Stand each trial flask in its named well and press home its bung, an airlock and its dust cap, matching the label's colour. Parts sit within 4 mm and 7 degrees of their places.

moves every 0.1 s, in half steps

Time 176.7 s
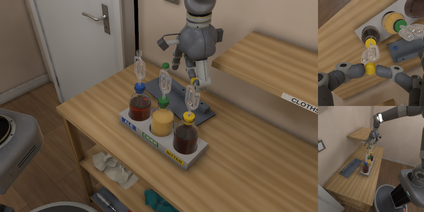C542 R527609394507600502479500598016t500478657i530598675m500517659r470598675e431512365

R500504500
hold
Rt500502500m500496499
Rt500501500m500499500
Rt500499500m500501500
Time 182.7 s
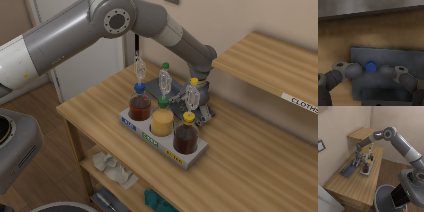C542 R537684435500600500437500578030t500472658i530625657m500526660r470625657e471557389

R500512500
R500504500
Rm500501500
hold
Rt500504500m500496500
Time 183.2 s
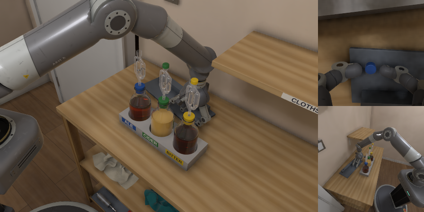C542 R537685435500600500437500578030t500472658i530625657m500526660r470625657e472558390

Rt500505500
Rm500495500
Rt500504500m500495500
Rm500496500
Rt500503500m500496500
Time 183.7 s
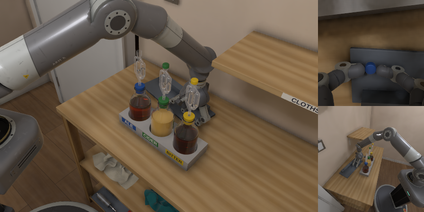C542 R537685435500600500437500578019t500477658i530625657m500519660r470625657e472558390

Rt500499500m500499500
Rt500500499i500498501m500497499r500498501
R500498500t500501498i500494505m500496497r500494505
R500482500i500492506m500496498r500493506
R500460500t500503499i500492506m500495498r500492506
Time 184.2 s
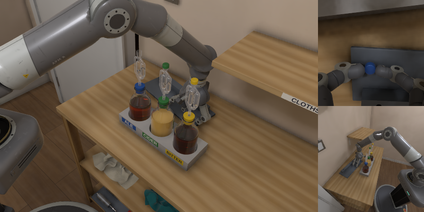C542 R537684435500600500437500578018t500477657i530620661m500518659r470620661e471557389

R499432501i500492506m500496499r500492506
R496414504500498500500i500492505r500492506
R492404509t500503499i500492505m500496499r500492505
R489400512501498501500i500492505r500492505
R485400513503496500500t500503499i500492505m500495498r500492505
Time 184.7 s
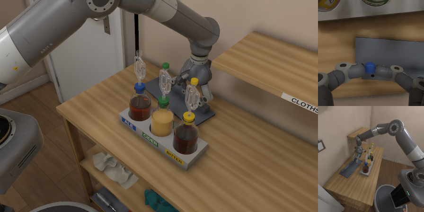C542 R536661437501600501436500577017t500477657i530608669m500518660r470608670e464544386

R481400512i500492504r500492505
R476402511500498500500i500492504r500493504
R472404512500496500500
R466406509500494500500
R461406507500496500500
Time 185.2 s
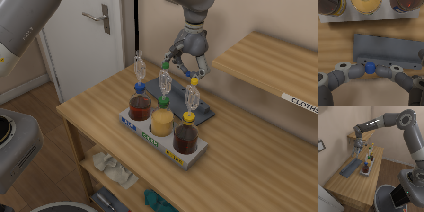C542 R529634439502600502433500574017t500477657i530598674m500518660r470599675e453530383

R453408505501496499500
R449412504501494499500
R443416499500494500500
R438420496500496500500
R430428492500496500500
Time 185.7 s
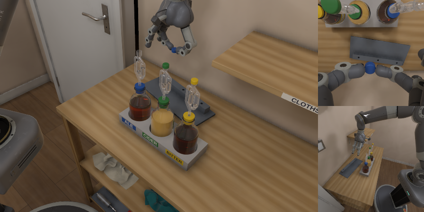C542 R514610440504600504430500571017t500477657i530598675m500517660r470599675e437517377

R423434488500494500500
R417446482500494500500
R412462477501496501500
R413488473501496501500
R423514474
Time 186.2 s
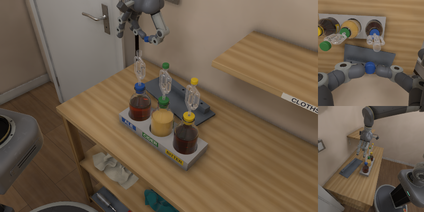C542 R489599433505600505426500567017t500477657i530598675m500517660r470599675e415507368

R450530483500498500500
R477534492
R494524497
hold
hold
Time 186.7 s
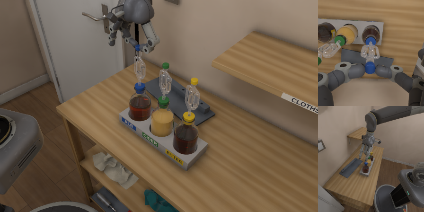C542 R485604431505600505426500567017t500477657i530598675m500517660r470599675e410505366

hold
R500506500
R501512501
R501514501
R501510501
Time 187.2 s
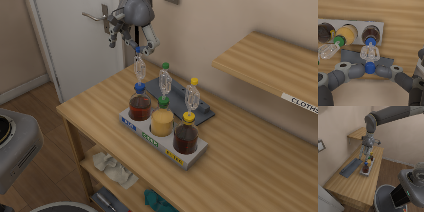C542 R485606432505600505426500567017t500477657i530598675m500517660r470599675e411505366

R500506500
hold
hold
hold
R500504500
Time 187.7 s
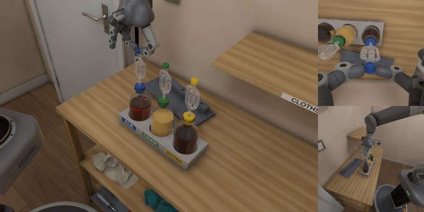C542 R485607432505600505426500567017t500477657i530598675m500517660r470599675e411505366

R500508500
R500512500
R500510500
R500506500
hold
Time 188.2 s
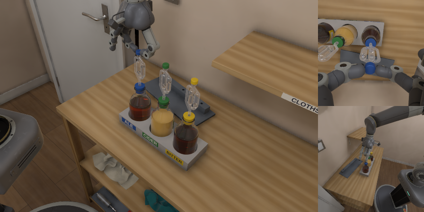C542 R485609432505600505426500567016t500478657i530598675m500517659r470599675e412506367

hold
Rt500501500m500497499r500499500
Rt500500501m500499500r500501500
Rt500498500m500501500r500501500
Rt500497500m500503500
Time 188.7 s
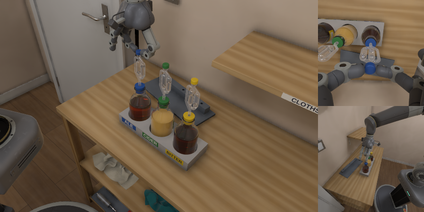C542 R485609432505600505426500567019t500476657i530598675m500518659r470600674e412506367

Rt500496500m500504500r500499500
Rt500494500i500508496m500507500r500506496
Rt500496500i500515492r500514491
Rt500498500i500516490r500516490
Ri500516489m500502501r500516489
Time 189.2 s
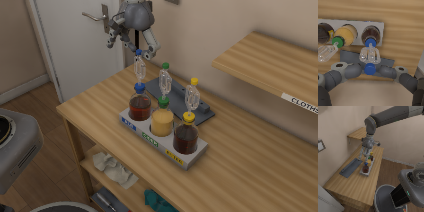C542 R485609432505600505426500567031t500471657i530612667m500525659r470613666e412506367

Ri500513490r500512490
R500488500r500509493
R500470500i500506495
R500458500r500503498
R499458499
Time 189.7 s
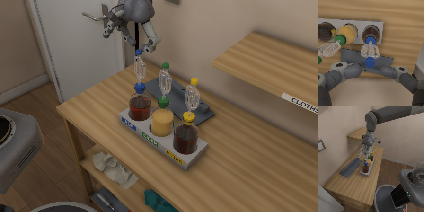C542 R485603432505600506426500567031t500471657i530624657m500526660r470624657e410505366

R500468500
hold
R500498500
hold
hold
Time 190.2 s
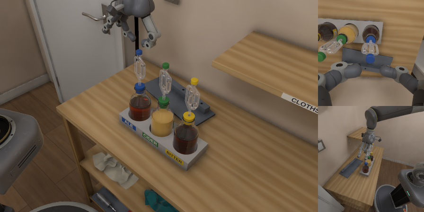C542 R485600432505600505426500567031t500471657i530624657m500526660r470624657e409505365

R496478496t500492501m500509500
R490456488t500489507m500517512
R471444467t500480517m500522517
R452446446t500481517m500517515
R440452435
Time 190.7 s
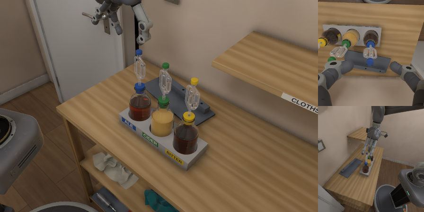C542 R477588423505600506426500567075t500451673i530624657m500550677r470624657e399503360

R440462435
R453474450
R471484467e457502490
R485492483
hold
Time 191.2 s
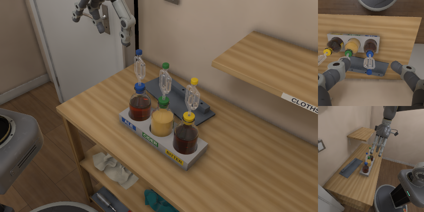C542 R468582413505600506426500567080t500447676i530624657m500551678r470624657e383503354

hold
hold
hold
hold
hold
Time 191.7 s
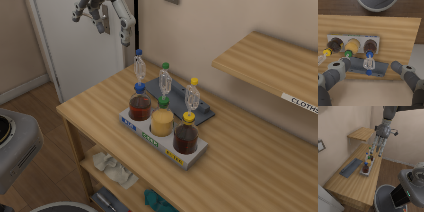C542 R468582413505600505426500567079t500448676i530624657m500551678r470624657e383503354

hold
hold
hold
hold
hold
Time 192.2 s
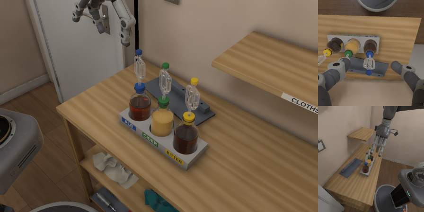C542 R468582413505600505426500567079t500448676i530624657m500551678r470624657e383503354

hold
hold
hold
hold
hold
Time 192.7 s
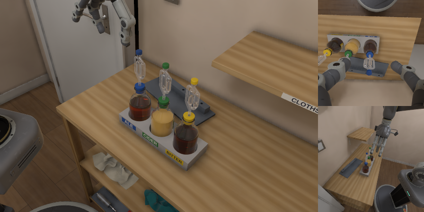C542 R468582413505600505426500567079t500448676i530624657m500551678r470624657e383503354

done
